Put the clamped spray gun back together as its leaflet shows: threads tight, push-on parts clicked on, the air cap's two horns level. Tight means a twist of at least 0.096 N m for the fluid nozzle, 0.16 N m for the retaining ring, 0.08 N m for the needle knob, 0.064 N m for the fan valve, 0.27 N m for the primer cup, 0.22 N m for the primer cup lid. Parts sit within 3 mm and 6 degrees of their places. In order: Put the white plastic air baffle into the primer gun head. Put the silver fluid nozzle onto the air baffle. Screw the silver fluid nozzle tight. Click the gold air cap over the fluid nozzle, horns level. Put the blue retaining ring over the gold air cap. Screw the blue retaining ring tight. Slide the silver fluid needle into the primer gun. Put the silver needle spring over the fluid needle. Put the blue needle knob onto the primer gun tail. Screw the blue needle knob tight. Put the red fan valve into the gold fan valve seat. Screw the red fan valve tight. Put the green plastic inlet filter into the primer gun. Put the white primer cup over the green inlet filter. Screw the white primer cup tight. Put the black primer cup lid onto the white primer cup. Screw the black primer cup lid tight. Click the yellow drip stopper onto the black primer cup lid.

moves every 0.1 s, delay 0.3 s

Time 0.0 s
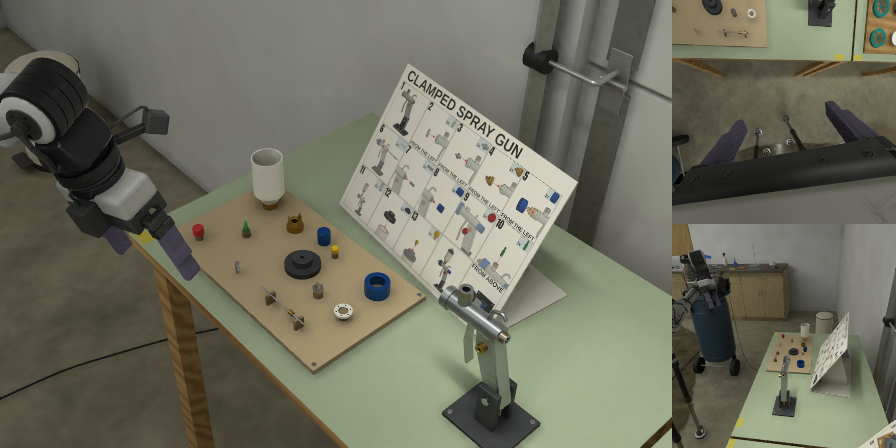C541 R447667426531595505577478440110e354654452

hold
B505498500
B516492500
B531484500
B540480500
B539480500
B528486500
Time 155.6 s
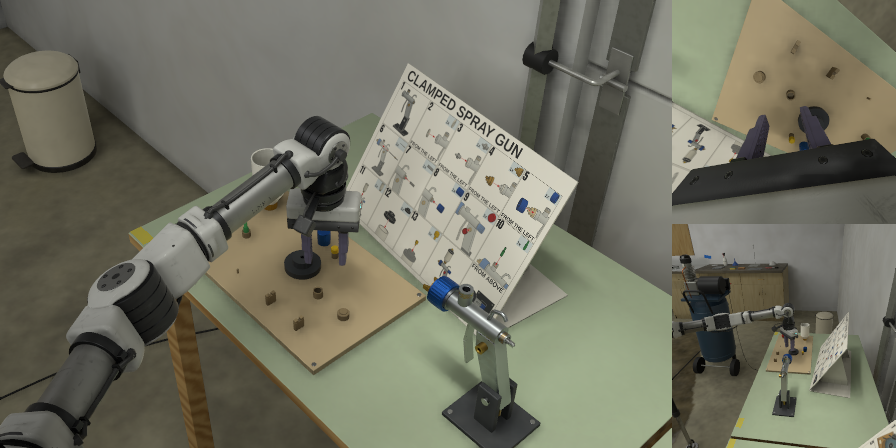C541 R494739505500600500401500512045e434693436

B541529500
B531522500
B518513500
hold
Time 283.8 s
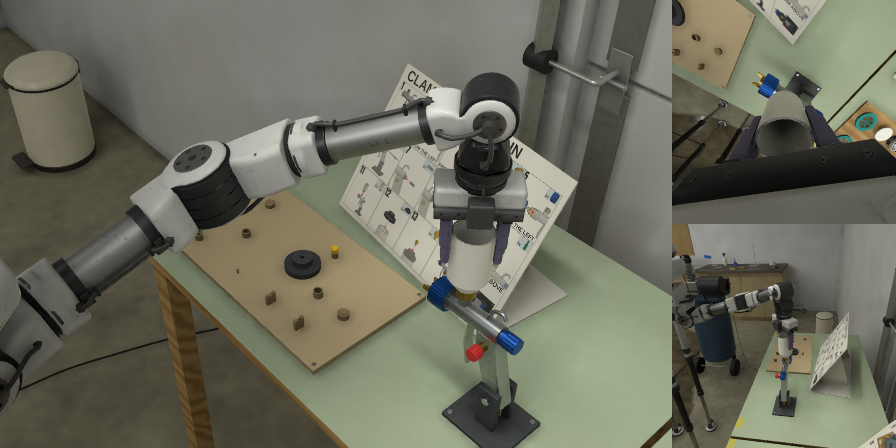C541 R542693454499600500600501491058e458665460

hold
hold
hold
R499500498500502500504
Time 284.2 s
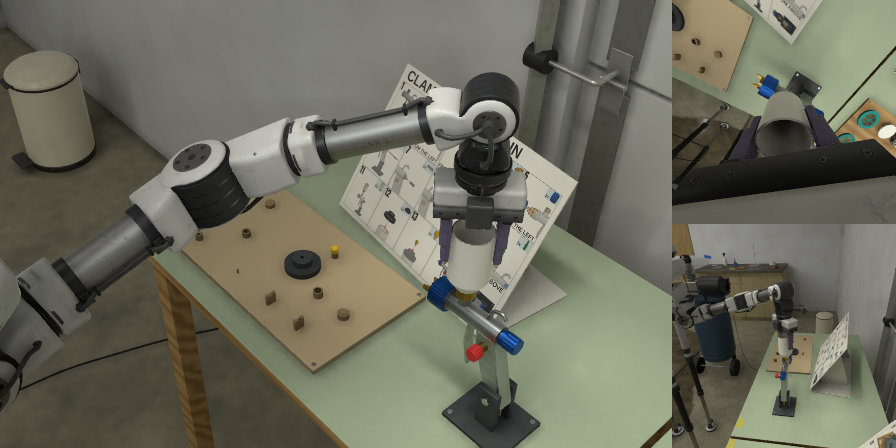C541 R542693454499600500599501489058e458665460

hold
hold
R500500500500500500500
hold
hold
hold
R500500500500500500516
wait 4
R500500499500501500500
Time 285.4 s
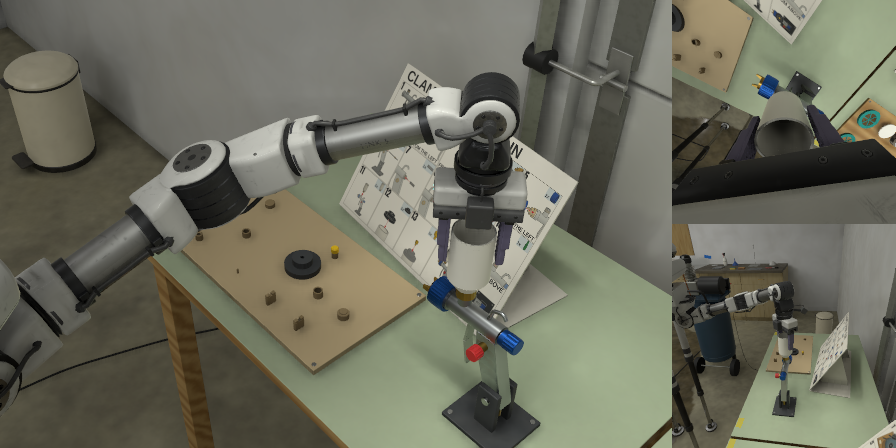C541 R542693454499600500599501489070e458665460

R499500498500502500500
R499500498500502500500
hold
hold
R500494500
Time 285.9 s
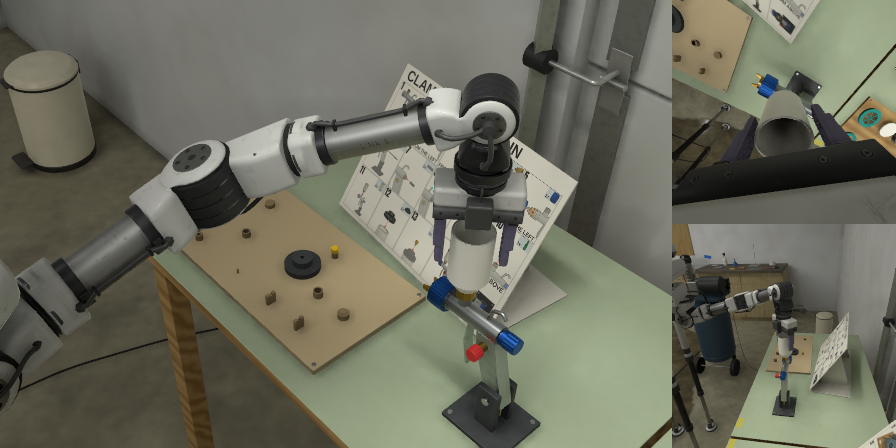C541 R542693454499600500599501487074e458665460

R500488500
R500481500
R500477500
R500474501
R499475503501498498500
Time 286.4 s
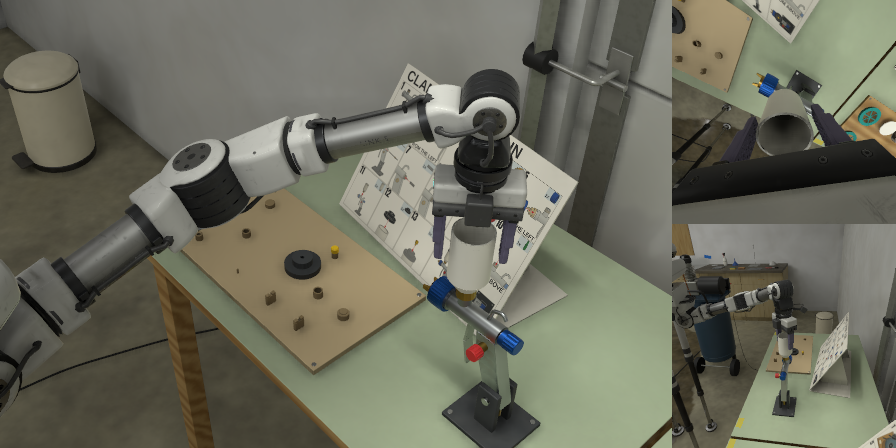C541 R542691454499600500599501487074e458664459

R495479511504493495500
R490484520506487491503
R484489531507479488500e464494536
R479494538506472485505e455497542
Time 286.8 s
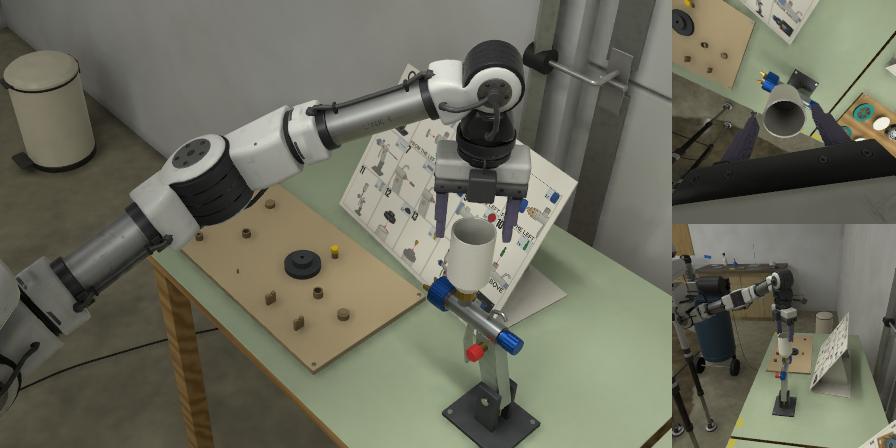C541 R542681454500600501599500487074e459659455

R474502543504466484500e449504544
R470509546501463483505e447511542
R469516546497461484500e448515537
R468521544494460485500e452517531
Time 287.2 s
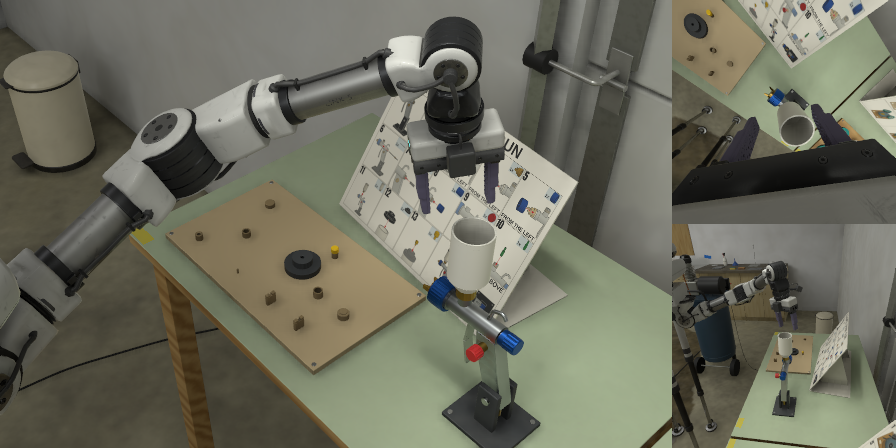C541 R536677465514598512598485513076e446656468

R467526541492461487500
R467529539490461489503
R467533537488462492500
R466537536487462494500e466524514
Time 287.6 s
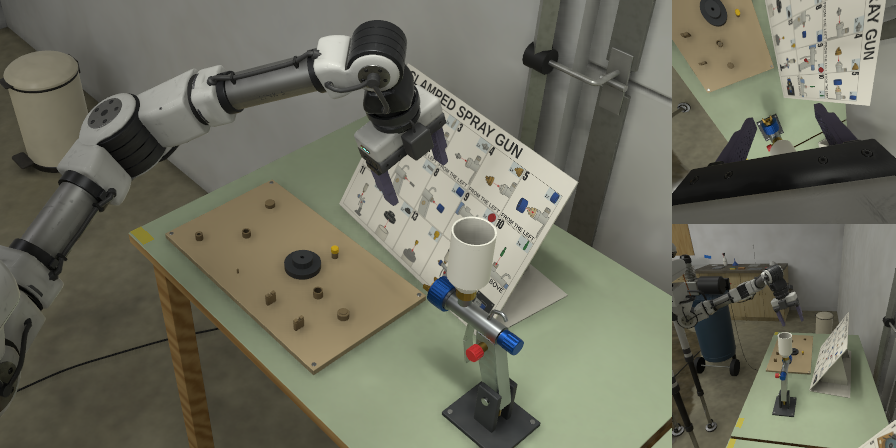C541 R524682483527594521572466560081e426662483

R466541534486463496500
R466544532486463497500
R466548530486465500500
R466551528486466503500e479525505
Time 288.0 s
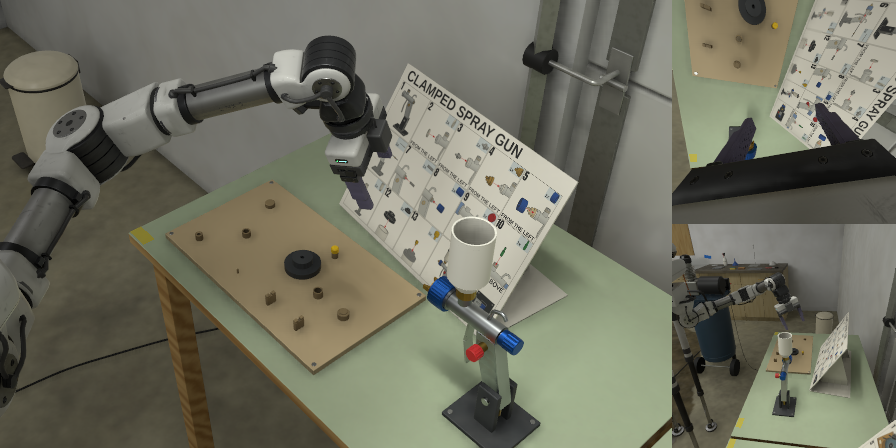C541 R511695498527594522527471592084e411672491

R466553526486468506500
R467555524487470508500
R471556520489475509500
R476553515491480509500e499521500
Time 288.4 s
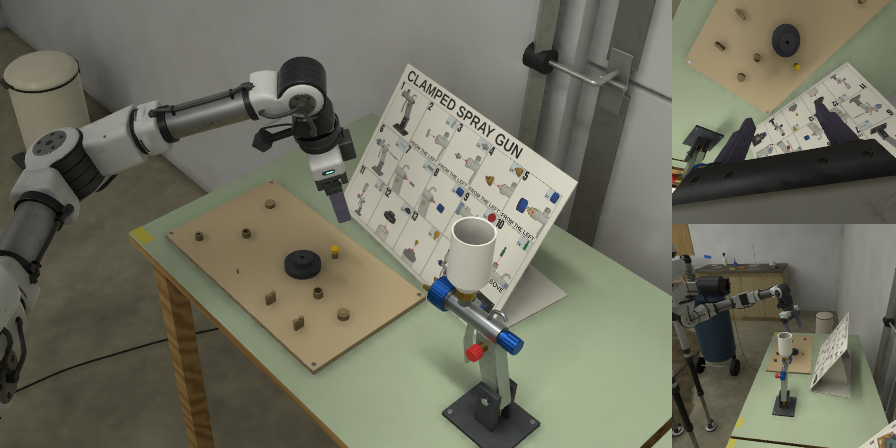C541 R498714510519597515478489597084e400683494

R483546509494487507500e501517500
R490538506496493505500e501514499
R496527503
R499517501
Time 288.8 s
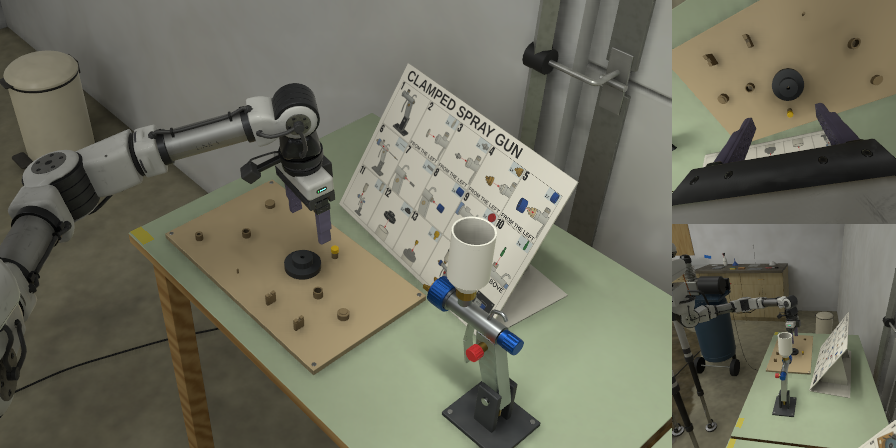C541 R486735518504600504446499584084e397693494

R500509500
R500504500
hold
hold
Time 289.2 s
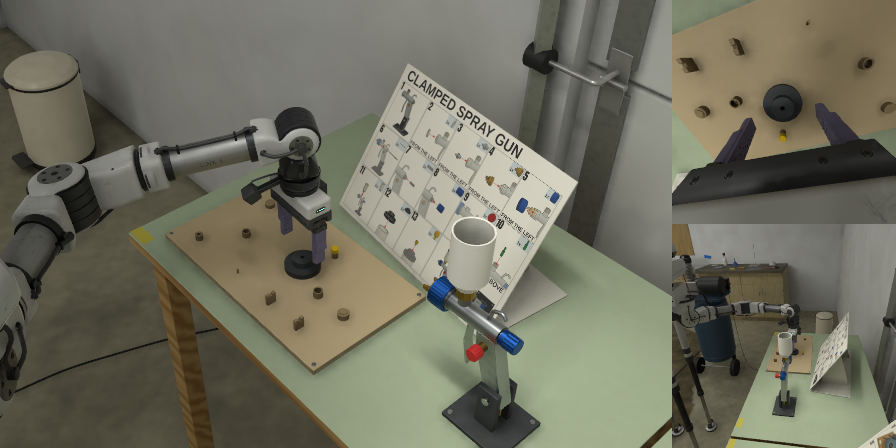C541 R483747520500600500441500580084e397698494

hold
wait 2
R499505499
R499510498
R499517498
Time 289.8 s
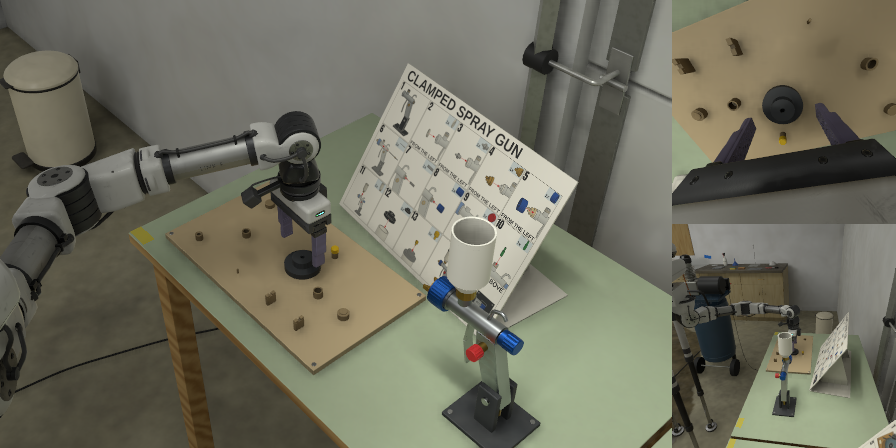C541 R483748520500600500441500581084e397699494

R500520499
R500519500
R500514500
R500508500
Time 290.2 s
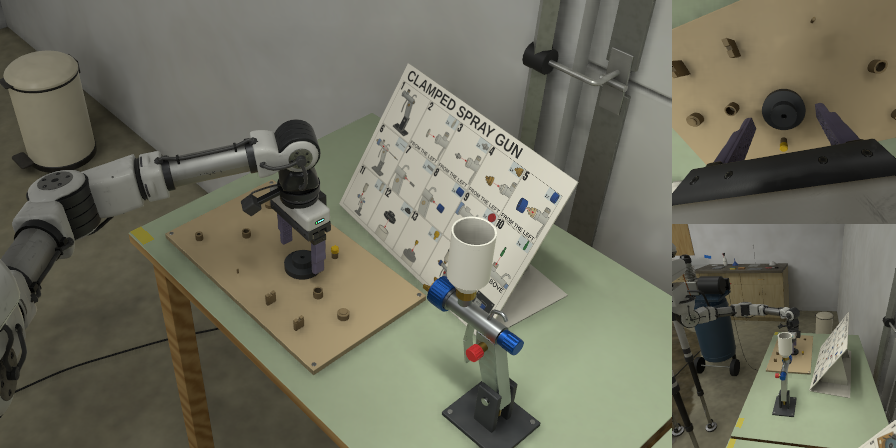C541 R483753519500600500441500581084e397701494

hold
R500500500
R500499500500500500475
hold
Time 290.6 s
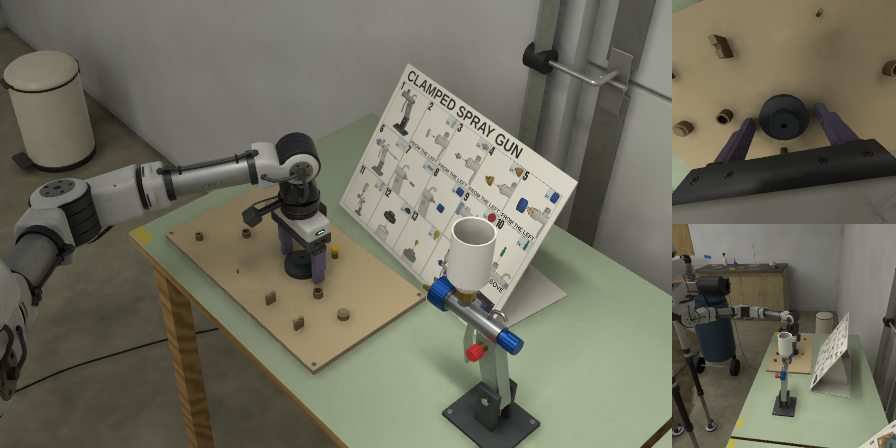C541 R483758519500600500441500581084e397704493

R500500500
hold
hold
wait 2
R500500500500500500493
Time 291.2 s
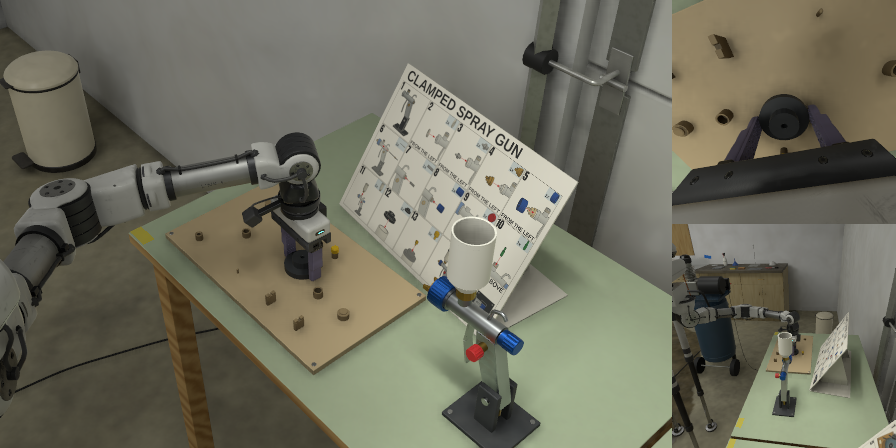C541 R483758519500600500441500581065e397704493

hold
R500500500500500500504
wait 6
R500494500
R500486500500500499500
R502473499502498497500e495487502
R505462499504496495500e494481503
R510449496506492491500e491478503
R515441493507488487500
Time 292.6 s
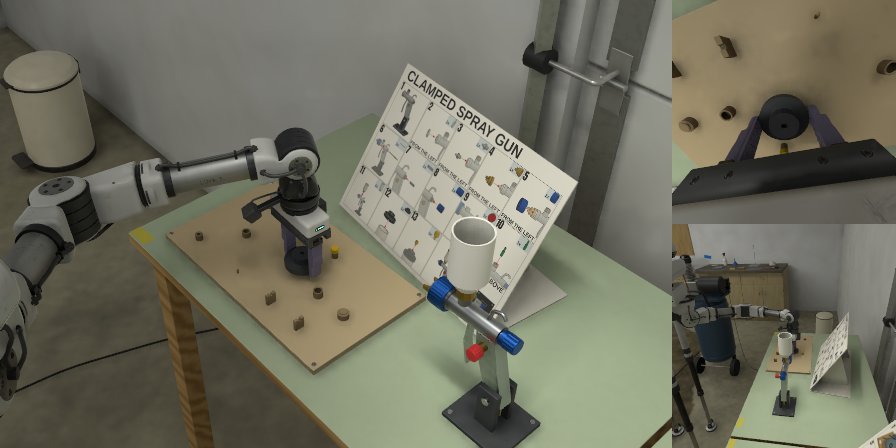C541 R483754519501600500441500580064e397703493

R519435489508484484500
R522434485506481483500e498479501
R526435480504477483500e505478501
R529438477501475484500e514477499
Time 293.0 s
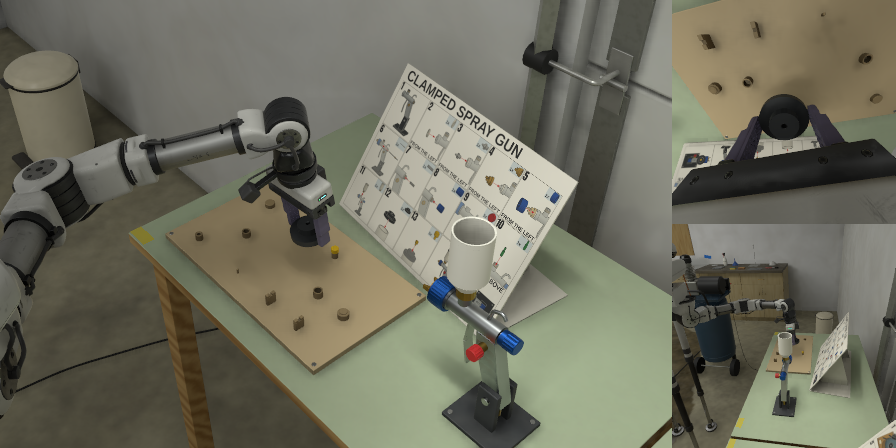C541 R488734517514599510431502572064e393695494

R531442472497472485500e524476498
R532445469494471487500e530475496
R533447465491469488500e536471494
R534454461488467491500
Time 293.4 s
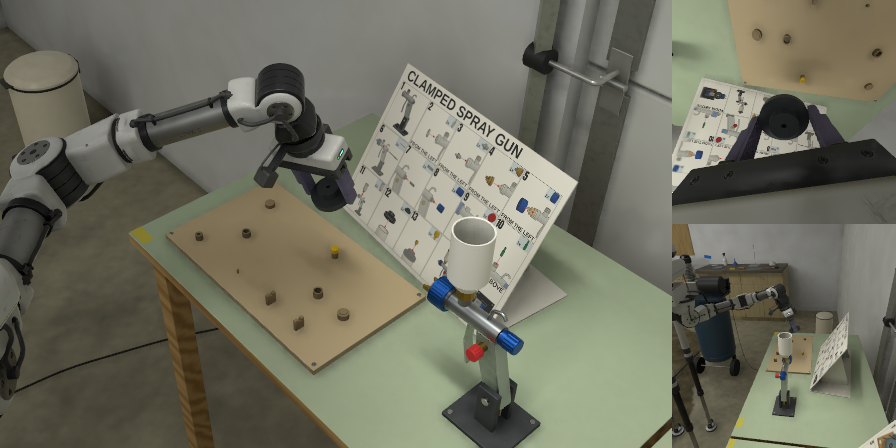C541 R498709509530593522413517547064e395687495

R535458458486466493500
R536463456484465496500e548460478
R536467454483465499500e550456471
R536470453483465502500e554464465
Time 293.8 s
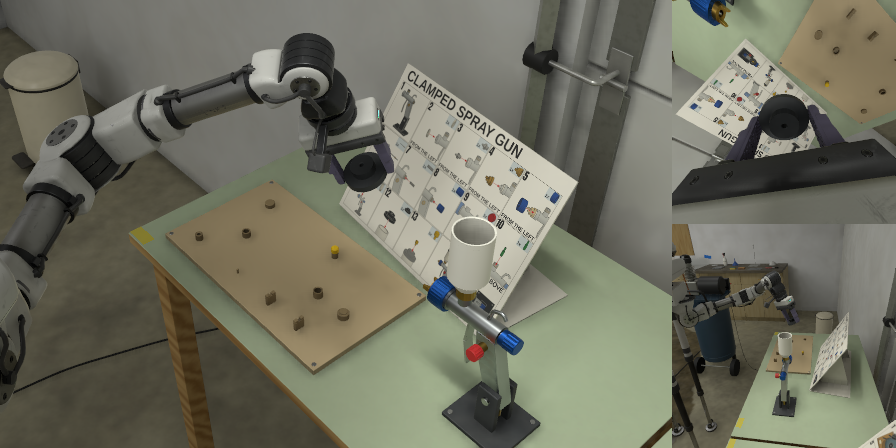C541 R511688495533591524406533503064e409676492

R535477451483466505500e559476460
R534484452483467509500e559482453
R530490456485471510500e556485450
R526496461488477511500e548489450
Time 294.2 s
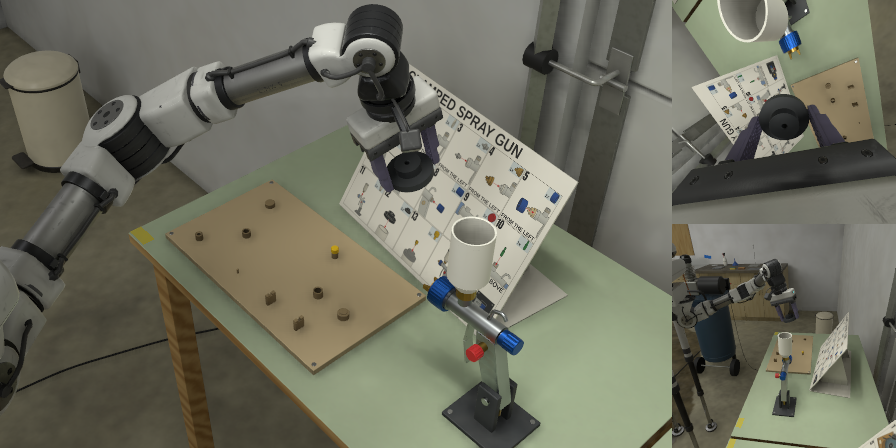C541 R525675476522596516417528452064e430661481

R519503471492484509500e534493460
R514508480495490506500e521497473
R509511490e510502489
R506511496e504504498
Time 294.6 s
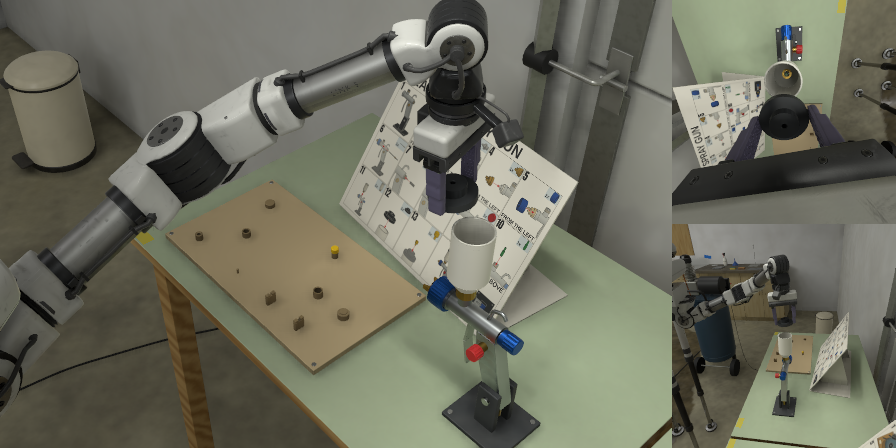C541 R537672459504600503439505421064e452655461

R503509499500500500500
R501505500
hold
hold
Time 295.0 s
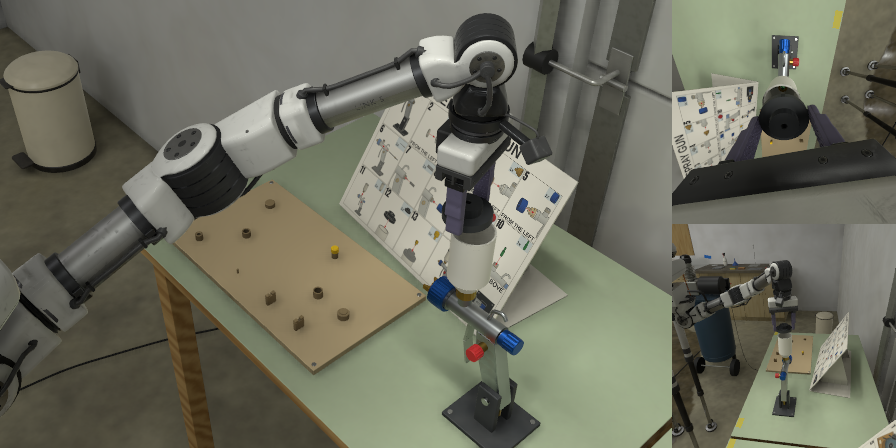C541 R540676455500600500444500417064e458655454

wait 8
R501501499
R502502498
R503502498
R504503498
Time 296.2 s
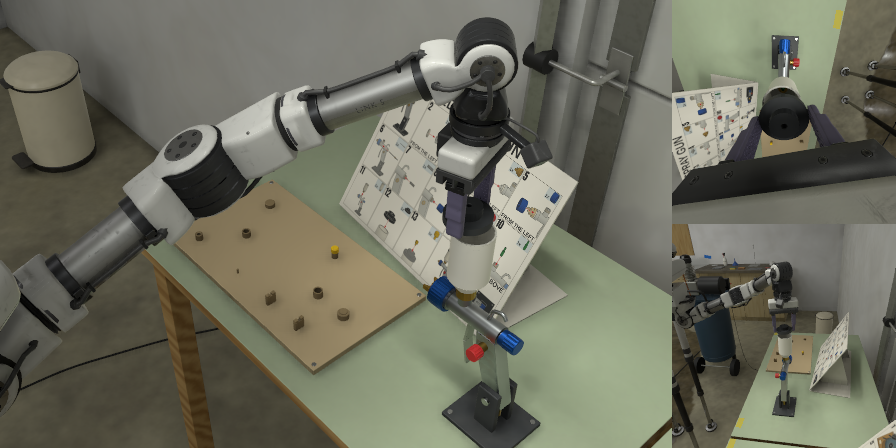C541 R540677455500600500444500417064e458655455

R504503497
R504504497
R503505498
R502506499
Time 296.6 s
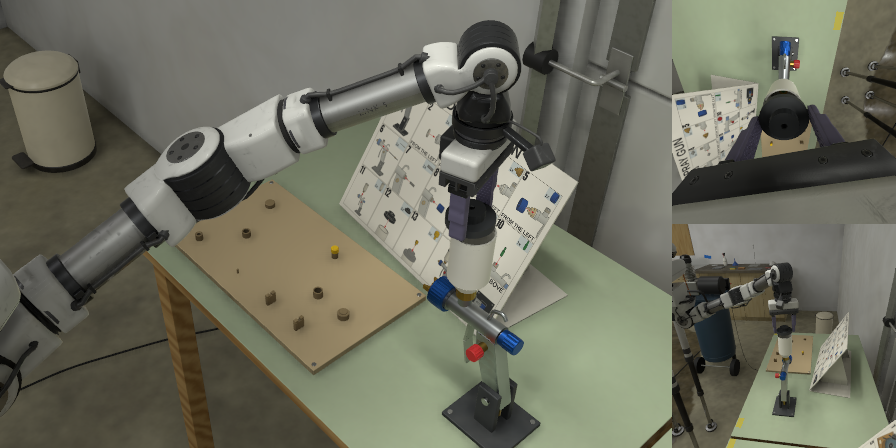C541 R541677455500600500444500417064e459656454

R500506500
R500506500
R500506500
R500505500
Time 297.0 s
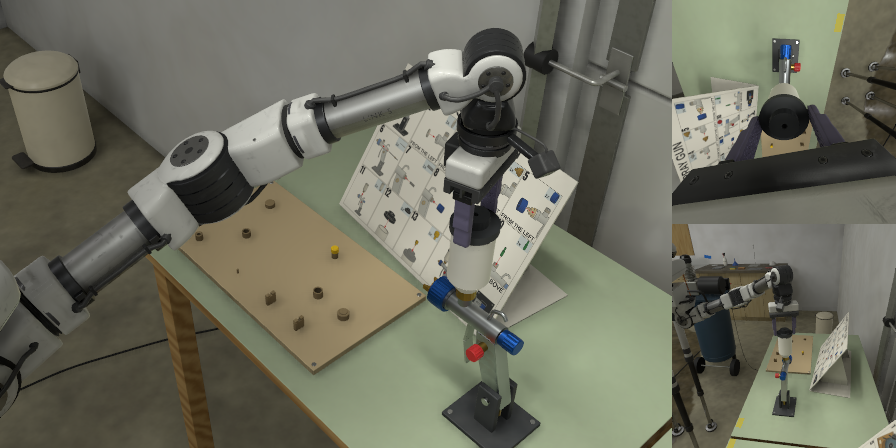C541 R542679454500600500444500417064e459657453

R500504500
hold
hold
R500502500500523500500
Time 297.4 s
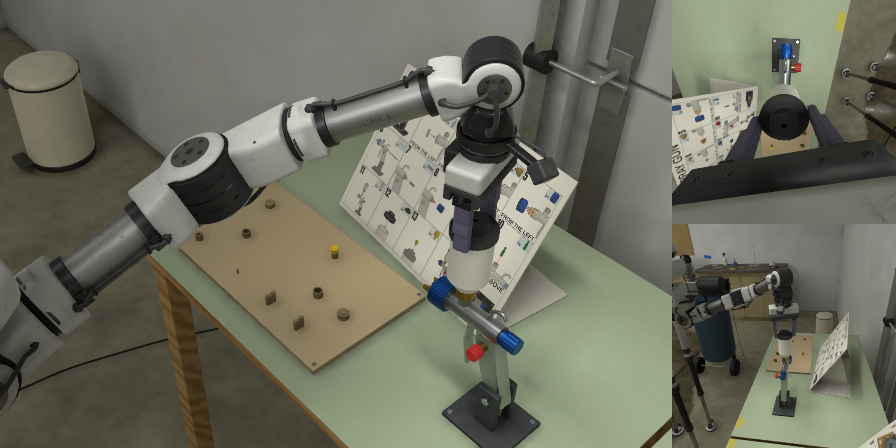C541 R542681454500600500444500417065e459658455

R500502500500545500500
R500502500501558500500e500500501
R500501500501559500500
R500501500501560500500
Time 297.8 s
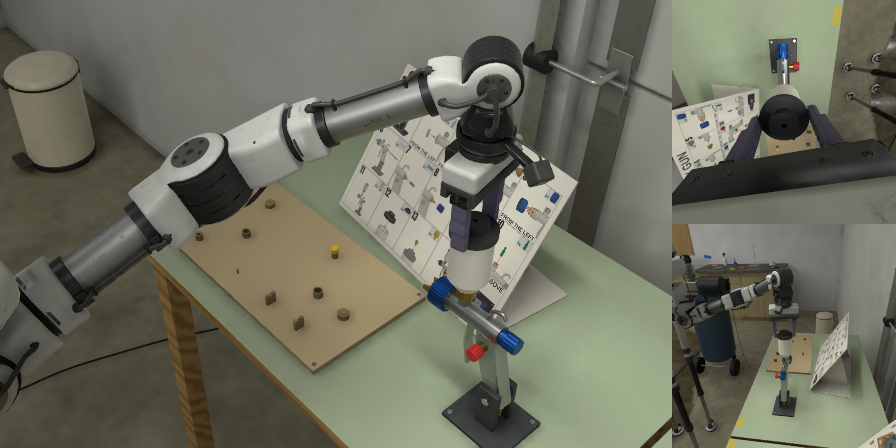C541 R542682454500600500429500429064e459658455

R500501500501560499500
R501501500501560499500e499500501
R501501500500559499500
R501501500500559499500
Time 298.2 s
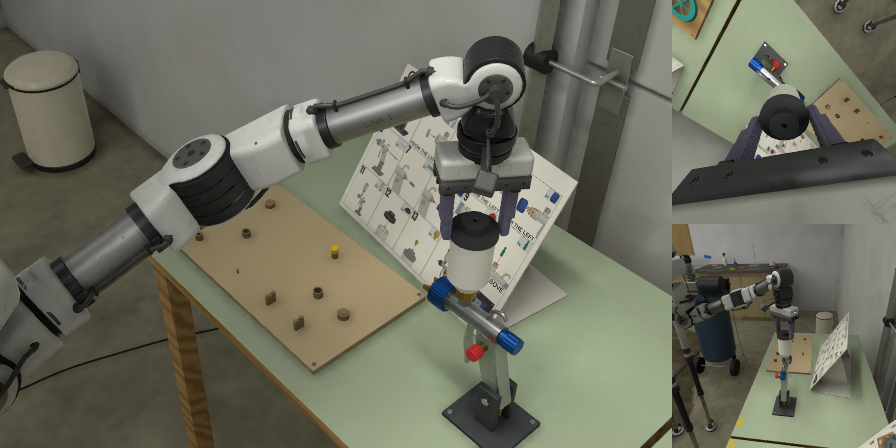C541 R542682454499600500400499502064e460659454

R501501500500559499500e499500502
R501501500500560499500
R501501500500560499500
R501501500500559499500
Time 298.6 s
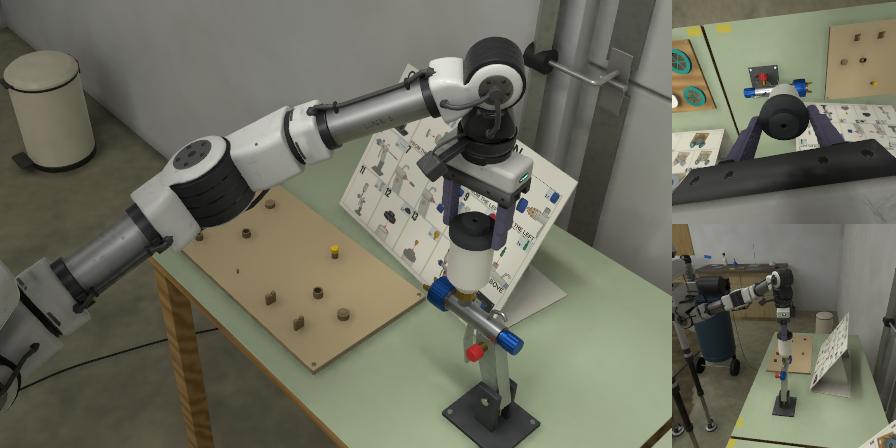C541 R542682454499600500433499574064e460659454

R501501500500559499500e499500501
R501501500500559499500
R501501499500559499500
R501501499501559500500e500500500
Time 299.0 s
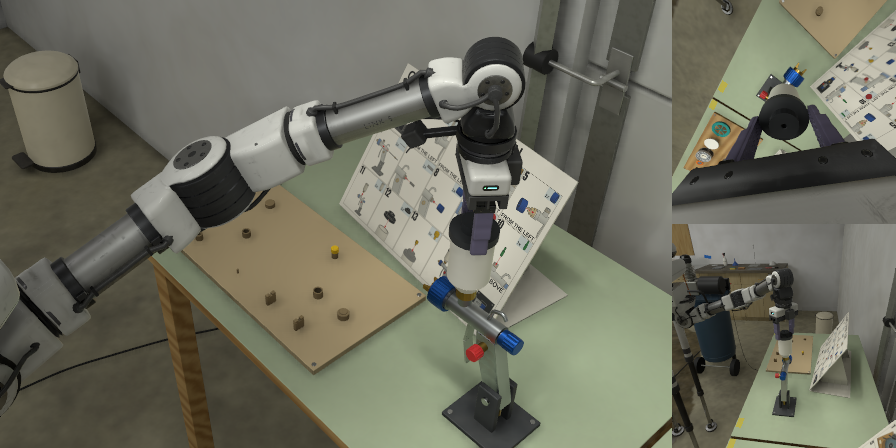C541 R542682454500600500508500600064e460660455

R501501499501560500500
R501501499501560499500
R501501499500559499500
R501501499500559499500e498500502
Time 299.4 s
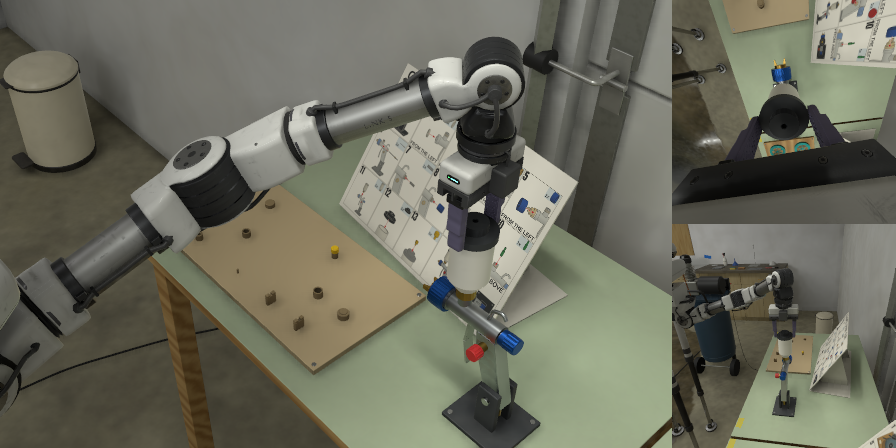C541 R542682454499600500578500563064e460660455

R501501499500559499500
R501501499500560499500
R500501499500560499514
R500501499500559499500e497500503
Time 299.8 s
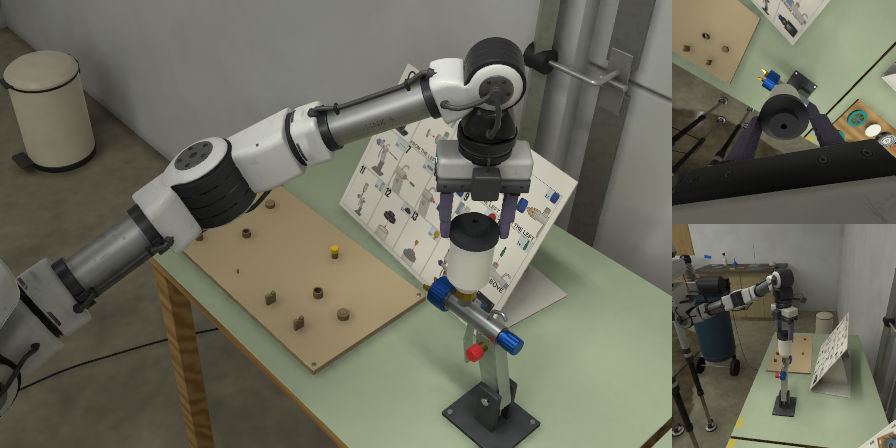C541 R542682454499600500599501486064e460660454

R500501499500555499500
R500500500500537499500
R500500500499512499500
R500502500499482500500
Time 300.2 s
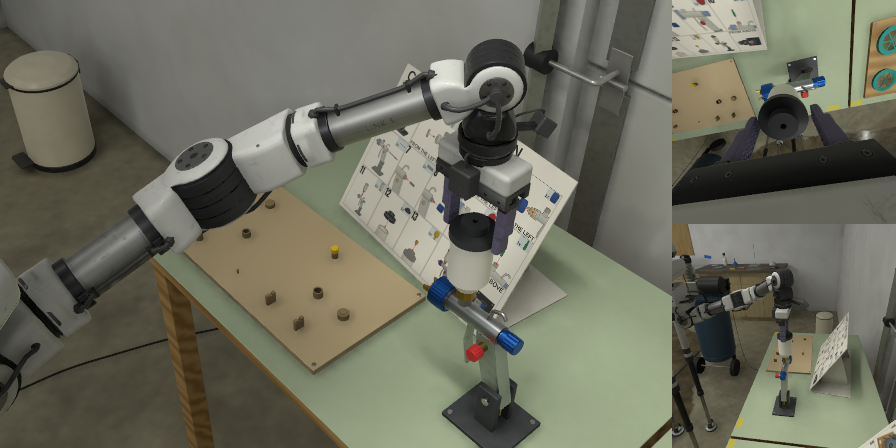C541 R542682454499600501558501418078e460660454

R500504500500459500500e499500502
R501504500500447500500e499500502
R500504501500445500500e498500503
R500502500499445500500
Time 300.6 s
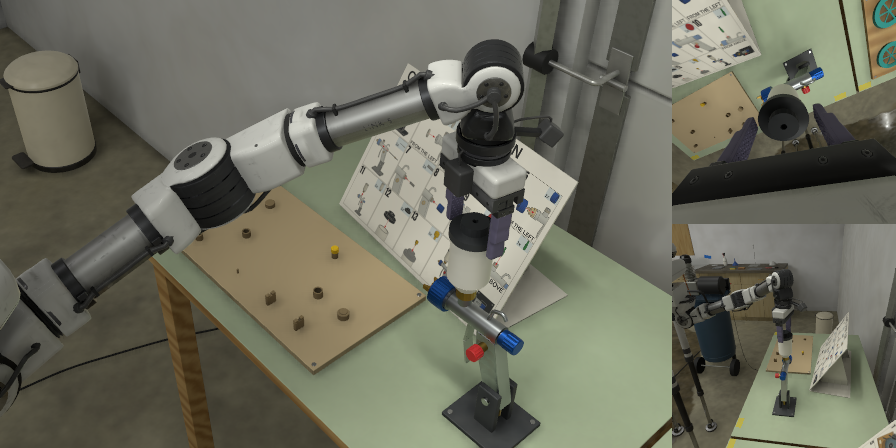C541 R542683454500600500553500415078e460660455

R500501500499445500500
R500500500499444500500
R500500500500444501500e501499498
R500501500500445501500
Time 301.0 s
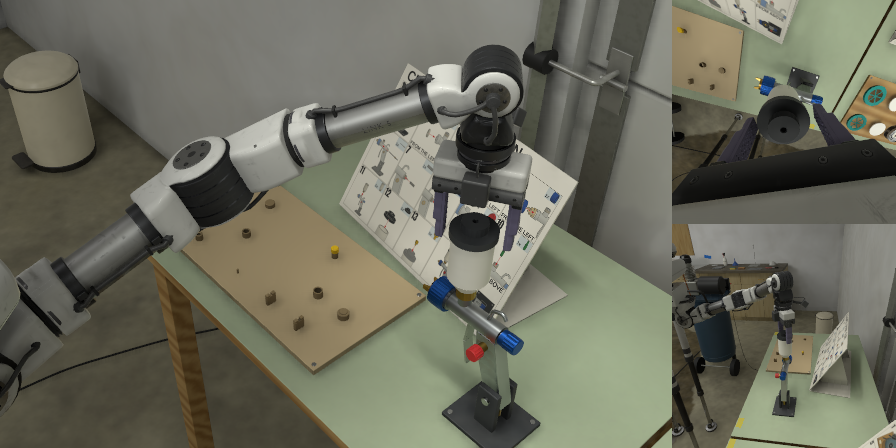C541 R542684454500600500597500475078e459661456

R500500500500445500481
R500500500499445500500e499499501
R500500500499448500500
R500500500499466500500
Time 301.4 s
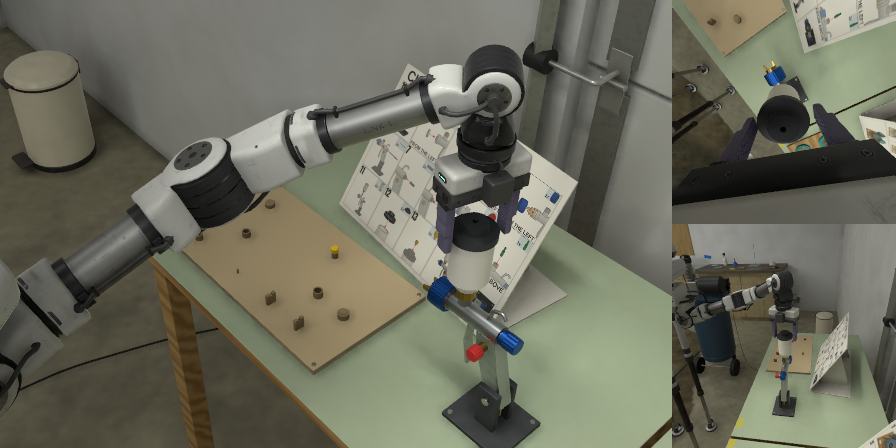C541 R543684454500600500587500549078e459661456

R500500500500486500500
hold
R500500500500500500494
hold
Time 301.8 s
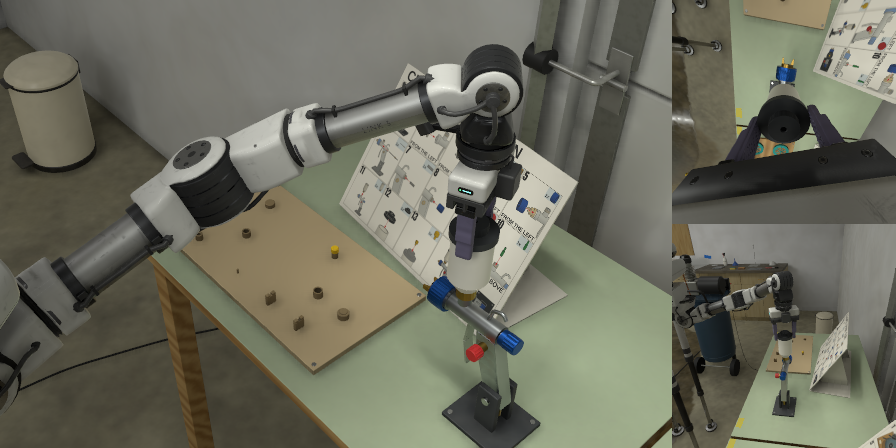C541 R542684454500600500546500589064e459661456

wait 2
R500500500500521500500
R500500500500543500500e500498499
R500500500501555500500
R500500500501555500500
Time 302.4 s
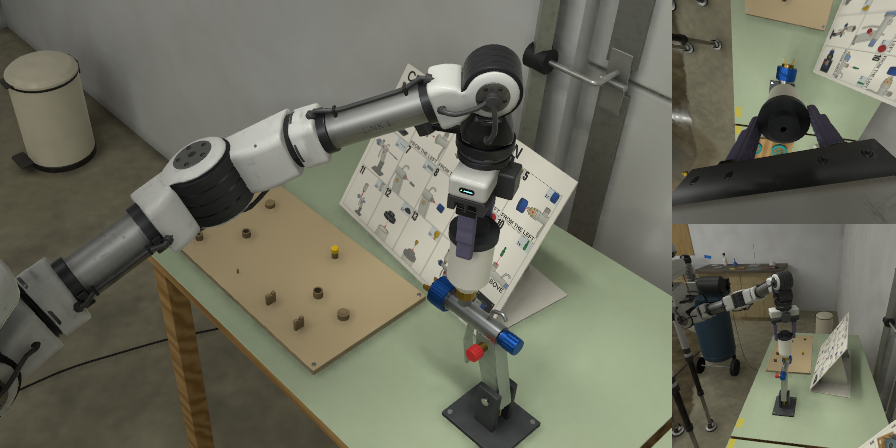C541 R542684454500600500546500589064e459661456

R500500500501555500500
R500500500501556499500e500499501
R500500500500556499500
R500500500500556499500
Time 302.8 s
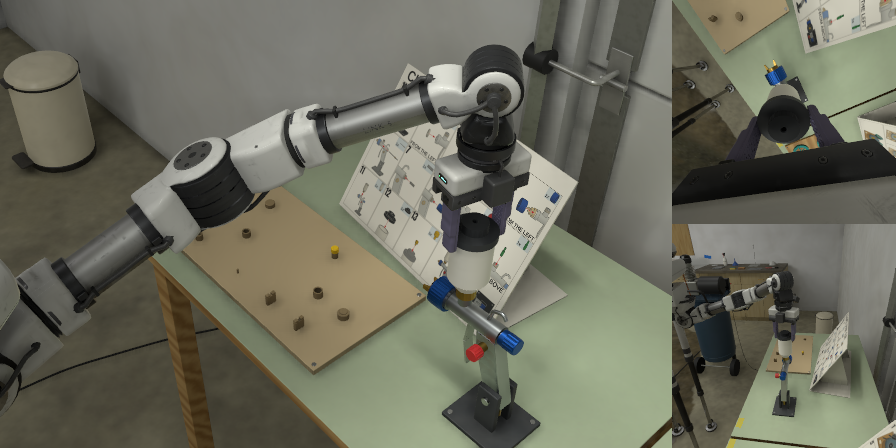C541 R542684454500600500594500535064e459661456

R501500500500556499500
R500500500500496500500
hold
hold
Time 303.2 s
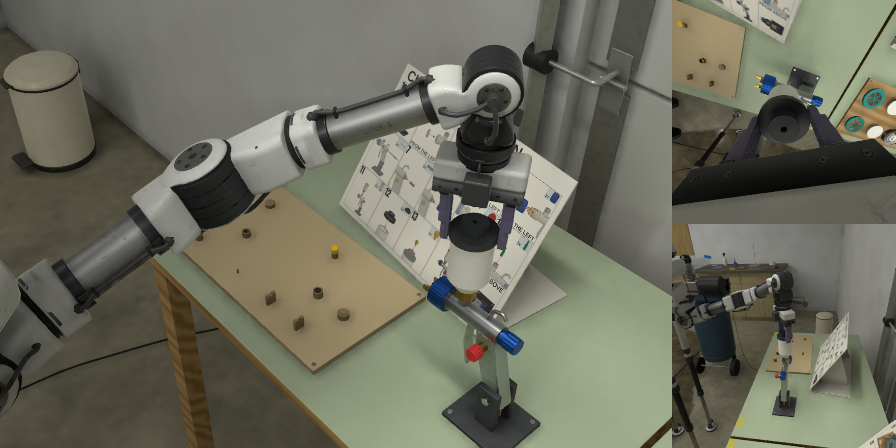C541 R542684454499600500592500461064e459661456

hold
hold
R500500500500522500500e499497500
R500500500500542500500
